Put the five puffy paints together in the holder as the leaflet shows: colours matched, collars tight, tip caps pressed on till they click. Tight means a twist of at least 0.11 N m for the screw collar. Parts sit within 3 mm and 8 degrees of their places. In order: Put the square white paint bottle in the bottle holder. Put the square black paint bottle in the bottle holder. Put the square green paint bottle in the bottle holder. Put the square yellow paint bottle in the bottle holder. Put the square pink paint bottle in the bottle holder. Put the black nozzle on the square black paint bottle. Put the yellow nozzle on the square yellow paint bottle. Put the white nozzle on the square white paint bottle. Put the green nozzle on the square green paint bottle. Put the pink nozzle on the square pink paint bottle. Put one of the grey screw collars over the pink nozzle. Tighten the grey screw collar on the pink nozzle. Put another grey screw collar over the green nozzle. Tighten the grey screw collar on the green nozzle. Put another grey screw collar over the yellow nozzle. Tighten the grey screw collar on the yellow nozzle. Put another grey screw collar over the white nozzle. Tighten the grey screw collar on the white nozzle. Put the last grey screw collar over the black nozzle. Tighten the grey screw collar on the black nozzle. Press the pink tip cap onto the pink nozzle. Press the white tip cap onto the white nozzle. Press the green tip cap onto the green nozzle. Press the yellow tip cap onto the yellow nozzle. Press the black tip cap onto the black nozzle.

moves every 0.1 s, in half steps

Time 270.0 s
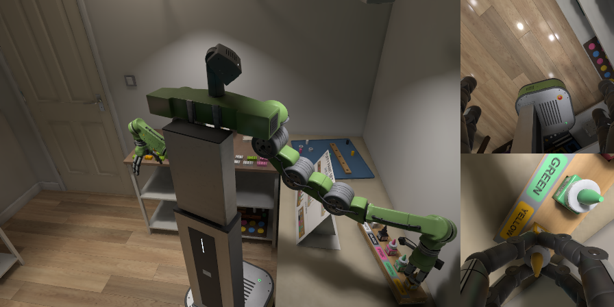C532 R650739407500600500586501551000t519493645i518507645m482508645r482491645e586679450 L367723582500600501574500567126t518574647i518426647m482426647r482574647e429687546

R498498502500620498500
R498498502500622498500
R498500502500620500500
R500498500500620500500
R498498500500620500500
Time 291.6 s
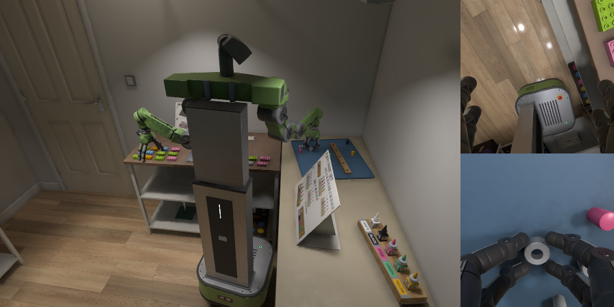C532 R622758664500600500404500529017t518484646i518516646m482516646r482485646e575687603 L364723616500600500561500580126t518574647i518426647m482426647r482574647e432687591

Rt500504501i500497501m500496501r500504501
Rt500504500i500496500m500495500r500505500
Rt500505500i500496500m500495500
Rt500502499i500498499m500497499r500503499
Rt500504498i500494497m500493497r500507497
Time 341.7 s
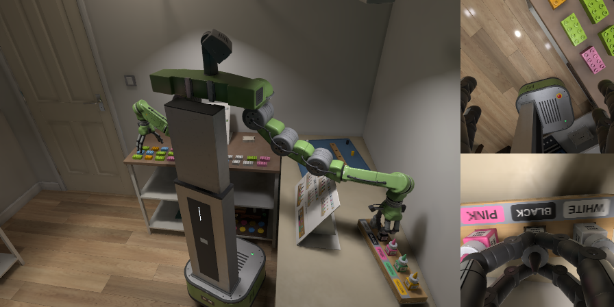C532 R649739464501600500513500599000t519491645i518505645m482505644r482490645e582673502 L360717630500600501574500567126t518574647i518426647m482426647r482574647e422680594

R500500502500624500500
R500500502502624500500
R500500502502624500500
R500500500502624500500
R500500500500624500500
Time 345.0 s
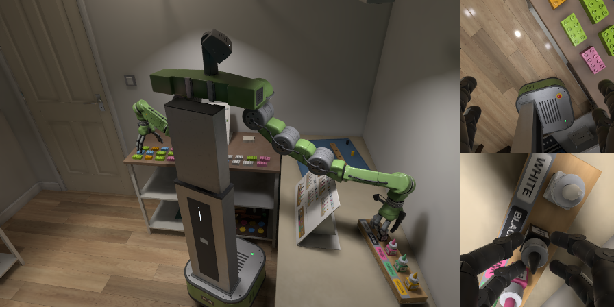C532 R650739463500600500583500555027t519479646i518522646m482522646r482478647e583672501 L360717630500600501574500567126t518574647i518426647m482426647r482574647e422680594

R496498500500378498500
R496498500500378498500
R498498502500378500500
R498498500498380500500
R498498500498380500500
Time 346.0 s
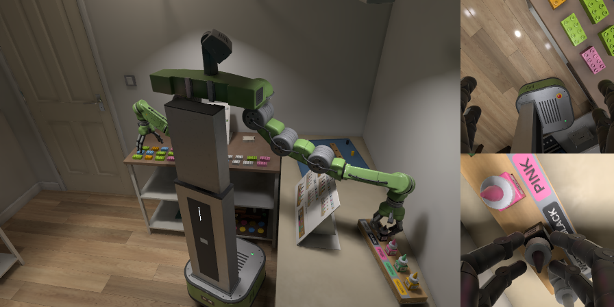C532 R650739463500600500408500539026t519480646i518521646m482520646r482480647e583669501 L360717630500600501574500567126t518574647i518426647m482426647r482574647e422680594

R498498500500380498500t500502500i500497500m500498500r500502500
R498498502500378500500t500503499i500496499m500496499r500505498
R500498502500378500500t500499501i500502501m500501501r500499501
R500498502500382498500t500503501i500497501m500497501r500504501
R498498500500418498500m500497501r500503501
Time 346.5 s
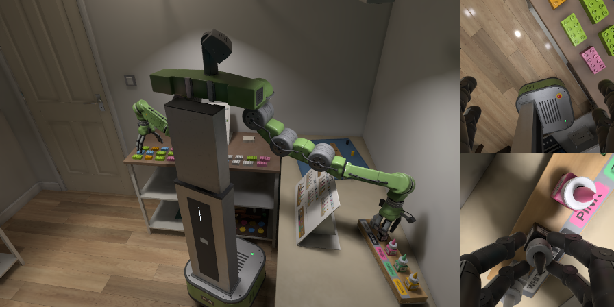C532 R650739463500600501420501440019t519483647i518517646m482517647r482484647e583667501 L360717630500600501574500567126t518574647i518426647m482426647r482574647e422680594

R496500500500462500500t500505500m500496500r500505500
R498500500t500506500i500495500m500495500r500506500
Rt500506500i500495500m500495500r500505500
Rt500505500i500495500m500495500r500505500
Rt500506500i500495500m500494500r500501500
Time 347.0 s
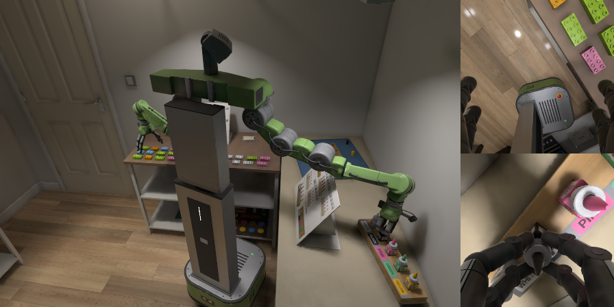C532 R650739463500600501426500433007t519490647i518512647m482512647r482490647e583666501 L360717630500600501574500567126t518574647i518426647m482426647r482574647e422680594

R498498502498504500500t500506500i500500499m500494500
R498498502498540500500i500500499m500493499
R498500500500586500500t500504498i500494498m500493497r500507498
R498500500500614500500t499507496i500487496m500488494r500513495
R498500500500620500500t499510494i500482493m500483491r500517492
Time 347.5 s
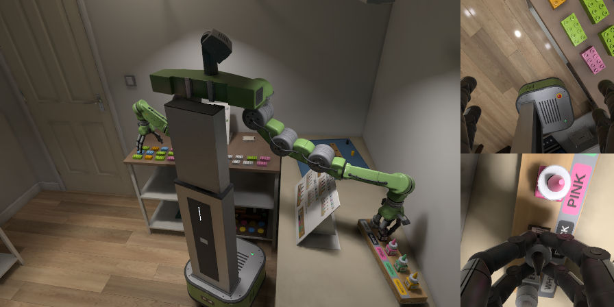C532 R650739463500600500401500487001t519493647i518510647m482509647r482492647e583668501 L360717630500600501574500567126t518574647i518426647m482426647r482574647e422680594

R500498502500622500500m500484492r500516492
R498498502500622500500
R498498502500622500500
R498498502500622500500
R498498502500622500500
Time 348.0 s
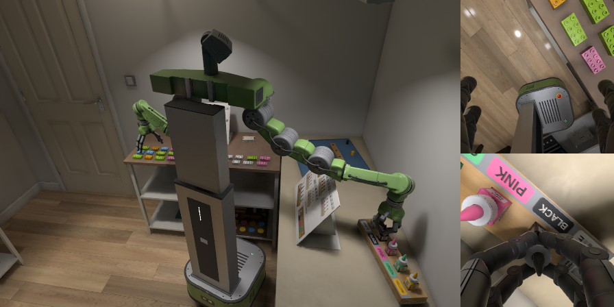C532 R650739463500600500442500582000t519494646i518509646m482508647r482493646e583671501 L360717630500600501574500567126t518574647i518426647m482426647r482574647e422680594

R498498500500622500500
R498498500500622500500
R498498500500622500500
R500498502500622500500
R500498502500622500500
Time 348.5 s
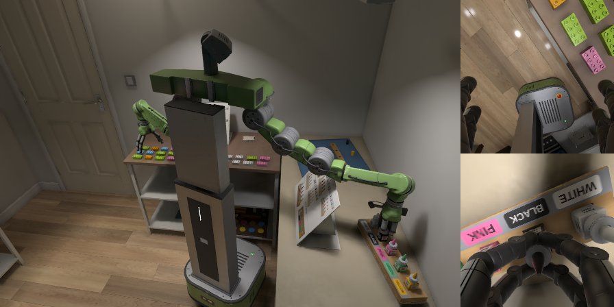C532 R650739463500600500545500589000t519494646i518509646m482508647r482493646e583672501 L360717630500600501574500567126t518574647i518426647m482426647r482574647e422680594

R498498502500622500500
R498500500500622500500
R498500500500622500500
R498498502500622500500
R498498502500622500500
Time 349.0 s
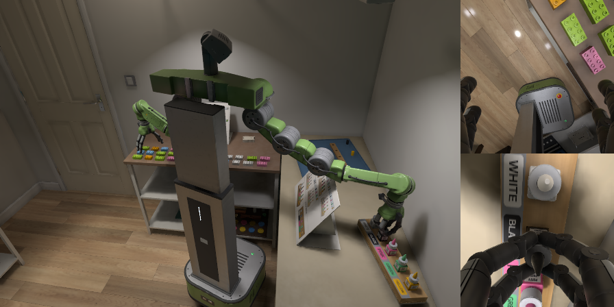C532 R650740463499600500599500513000t519494646i518509646m482508646r482493646e583672501 L360717630500600501574500567126t518574647i518426647m482426647r482574647e422680594

R498498502500622500500
R498500500500622500500
R498500500500620500500
R498498502500584498500t499506497i500489495m500490495r500510495
R498496502500538498500t499496499i500500498m500501498r500499499
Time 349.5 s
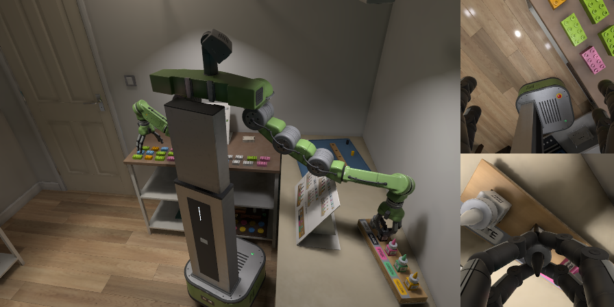C532 R650740463500600500563500423000t519493646i518509646m482508646r482493646e583673501 L360717630500600501574500567126t518574647i518426647m482426647r482574647e422680594

Rt499489500i500509500m500510500r500490500
Rt500488500i500511500m500511500r500488500
Rt500489500i500511501m500512501r500487501
Rt500495501i500505501m500506501r500492501
Rt500499500m500502500r500498500
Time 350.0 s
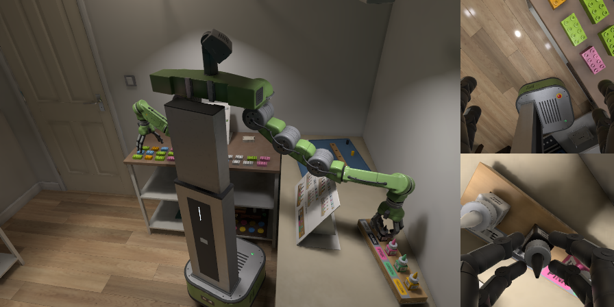C532 R650740463500600501563500422025t518480646i518520647m482520647r482480646e583674501 L360717630500600501574500567126t518574647i518426647m482426647r482574647e422680594

Rt500501500m500499500r500501500
Ri500499500
Rt500501500
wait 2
R496498500500452500500t500498500i500502500m500502500r500498500
R496498500500404500500
R498498502500380500500
R500498502498378500500
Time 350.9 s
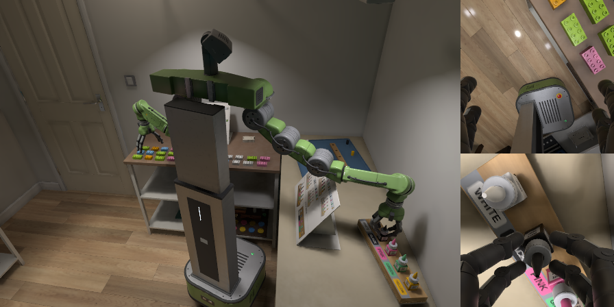C532 R649740463500600501594500465027t518479647i518521647m482521647r482479646e583673501 L360717630500600501574500567126t518574647i518426647m482426647r482574647e422680594

R498498502498376500500
R498498500500376500500
R498498500500376500500
R498496500500378500500
R496500502500378500500
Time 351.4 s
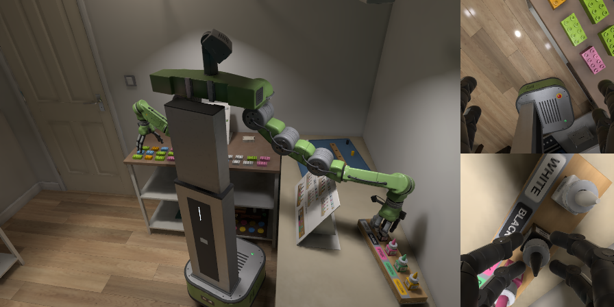C532 R649740463500600500574500567027t518478647i518521647m482521647r482478646e583673502 L360717630500600501574500567126t518574647i518426647m482426647r482574647e422680594

R498498500500378500500
R498498500500376500500
R498496500500376500500
R498498502500376500500
R498498502500378500500
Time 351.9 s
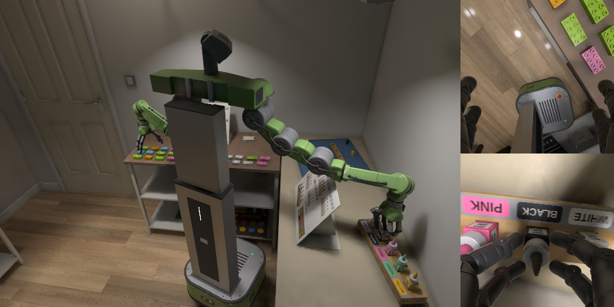C532 R649740463500600500474500597027t518478647i518521647m482521647r482478646e583671501 L360717630500600501574500567126t518574647i518426647m482426647r482574647e422680594

R498498502500378500500
R498498500500378500500t500503500i500497500m500497500r500502500
R498498500500376498500t500503499i500495499m500496499r500504499
R498498500500376498500t500506498i500490497m500491497r500509497
R498498500498378500500t500501500i500499500m500499500r500501500
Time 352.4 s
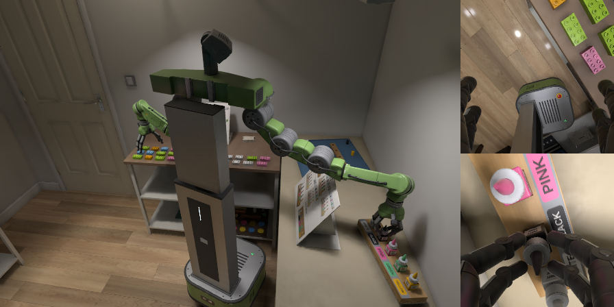C532 R649740463500600500402500522019t518482646i518517646m482517646r482482645e583669501 L360717630500600501574500567126t518574647i518426647m482426647r482574647e422680594

R500496500498378500500t500503499i500496498m500496499r500503499
R498498502500376500500t500499502i500501502m500502502r500498502
R498498502500384500500t500503501i500497501m500498501r500502501
R498500500500426500500m500498501
R498500500t500505500i500495500m500496500r500504500
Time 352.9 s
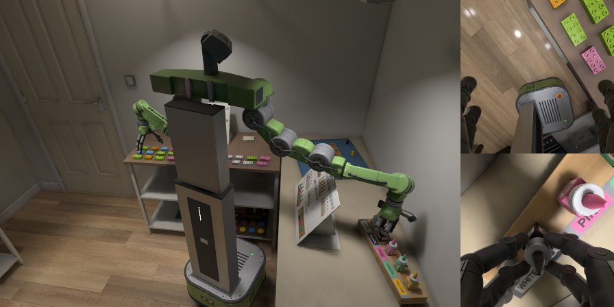C532 R649740463500600500426500432014t518485647i518514647m482515646r482484646e583667501 L360717630500600501574500567126t518574647i518426647m482426647r482574647e422680594

R498500500500496500500t500505500i500495500m500495500r500504500
Rt500505500i500495500m500495500r500504500
Rt500505500i500495500m500495500r500504500
Rt500506500i500499500m500501500r500505500
R498498502500508498500t500506499r500499500
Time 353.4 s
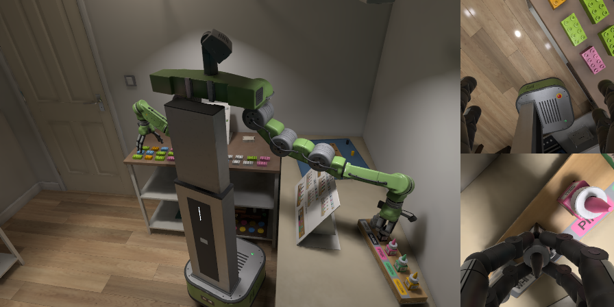C532 R649740463500600500428500431004t519490647i518510648m482512647r482488647e583667501 L360717630500600501574500567126t518574647i518426647m482426647r482574647e422680594

R498500502500548498500t500503498i500494497m500495498r500503498
R498500500500594500500t500506497i500488495m500488496r500508496
R498500500502620500500t500509495i500483493m500483493r500513494
R498498502500626500500t500510495i500484493m500484493r500514494
R498498502500626500500
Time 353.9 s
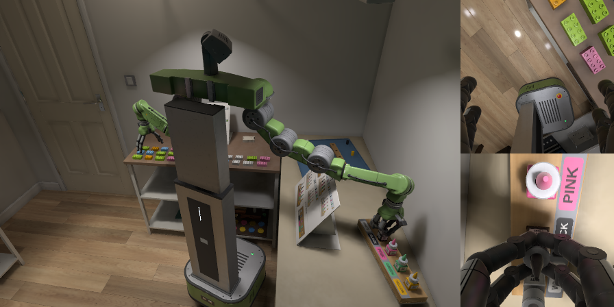C532 R649740463500600500400500501000t519493646i518507646m482508646r482490645e583669501 L360717630500600501574500567126t518574647i518426647m482426647r482574647e422680594

R498498502500626500500
R498498500500626500500
R498498500500626500500
R498498500500626500500
R498498502500626500500
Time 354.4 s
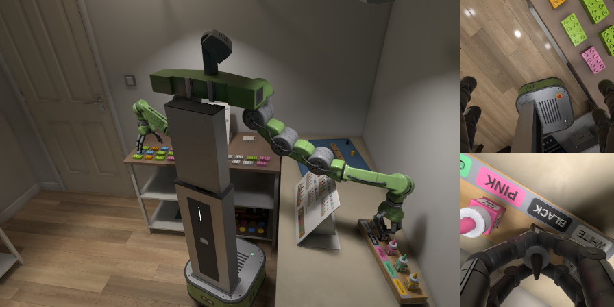C532 R649740463500600500457500590000t519493646i518507646m482508646r482490645e583672502 L360717630500600501574500567126t518574647i518426647m482426647r482574647e422680594

R498498502500626500500
R498498502500622500500
R498498500500610500500
R498498500500594500500
R498498500500586500500
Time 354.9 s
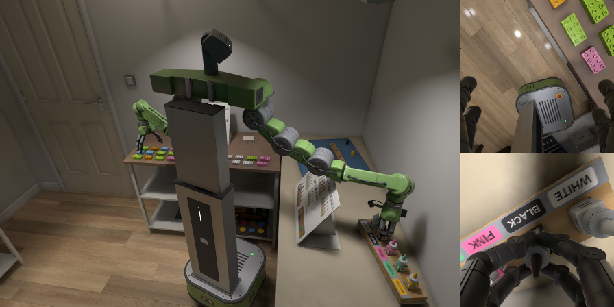C532 R649740463500600500553500585000t519493646i518506646m482508646r482491645e583673502 L360717630500600501574500567126t518574647i518426647m482426647r482574647e422680594

R498498500500586500500t499507497i500489495m500489495r500510496
R498498500500586500500t499505497i500492496m500491496r500507497
R496496502500582500500t499507497i500490496m500489496r500508497
R496496502500564500500t499508497i500490495m500487495r500509496
R498498502500496500500t499509496i500489494m500486494r500510495
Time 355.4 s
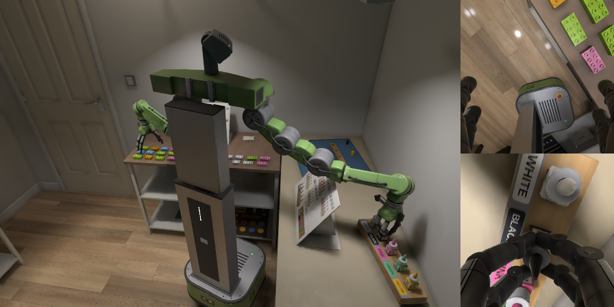C532 R650741463499600500595501532000t519493646i518503645m482508646r482494645e583673502 L360717630500600501574500567126t518574647i518426647m482426647r482574647e422680594

R496498502500474500500i500489494
Ri500488494r500511495
R498496500m500487494
hold
hold
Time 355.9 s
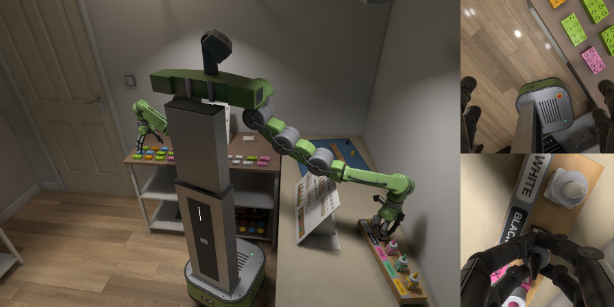C532 R649740463499600500591501542000t519495645i518504645m482506646r482493645e583673501 L360717630500600501574500567126t518574647i518426647m482426647r482574647e422680594

R498498502500514500500
R498498502500526500500
R498498502500532500500
R496498502500532500500
R498498502500498500500
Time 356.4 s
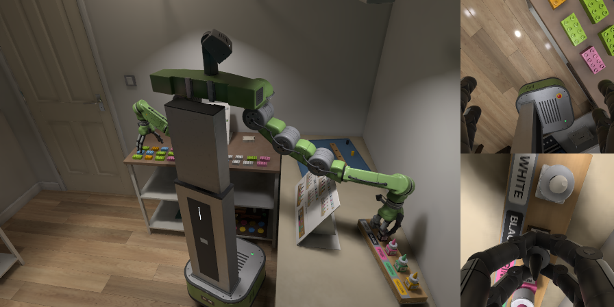C532 R650741463499600500597501525000t519494645i518503645m482507646r482494645e583673502 L360717630500600501574500567126t518574647i518426647m482426647r482574647e422680594

hold
hold
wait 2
R498496500
Rt499505497i500493496m500491495r500508496
R498494500t499496500i500504500m500501499r500498500
